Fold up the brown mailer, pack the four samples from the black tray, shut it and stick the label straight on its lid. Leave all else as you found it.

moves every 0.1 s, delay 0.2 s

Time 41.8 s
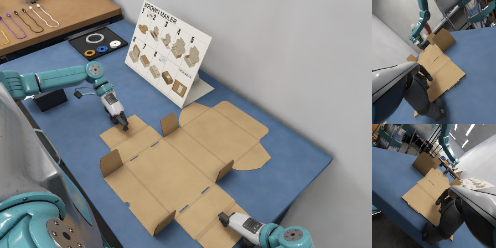C547 R529698327486598515434479572034t515513610i515581611m506544575e503641260 L435699429514598485433520572034t515487610i515419611m506456575e359640416

R497486502508500508500 L502485498491500492500
R498480502511500510500 L502479498489500490500
R497477504511500510500t500501499 L503477496489500490500t500499500
R494477507509499509500t500503499 L506477493491500492500t500497500
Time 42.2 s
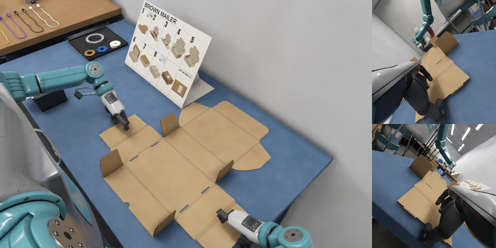C547 R528694329480595523436470570036t515511611i515581611m506544575e503641260 L436694427521595478435530570036t515489611i515419611m506456575e359640416

R490478510506499506500 L509479490493500494500t500496499
R487481513504500504500t499505498 L511482487t500495498
R485485515 L513485483t499494498
R484489517t499505498 L515488482
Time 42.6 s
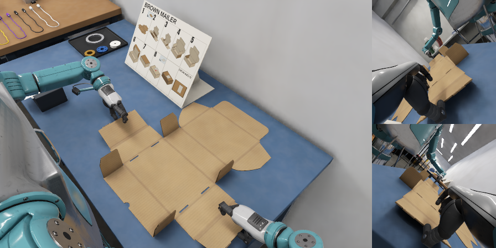C547 R526684331471590532439457566038t516509611i515581611m506544575e503641259 L438685425530590469438544565038t516491612i515419611m506456575e358640416

R484493518t500504500 L516493482498501499500t500496499
R483499518 L516499482t501498500
R483504517t500500502 L516504482
R484507517 L516507482t500501503
